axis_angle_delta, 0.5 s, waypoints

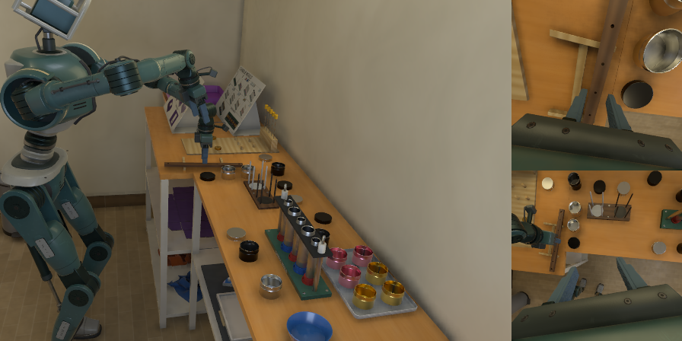R 523 -13 316, 30 17 -94, 51 -86 1, 70. L 538 233 49, 0 1 -100, 13 -99 -1, 36. Base. Camera 574 -1559 830, 9 91 -41, 99 -6 9

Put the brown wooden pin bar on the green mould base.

right position: 0.0 0.0 0.0
left position: -0.1 0.3 -2.5; rotation: 0.21 0.19 0.96 0.1
base: 0.0 0.0 0.0
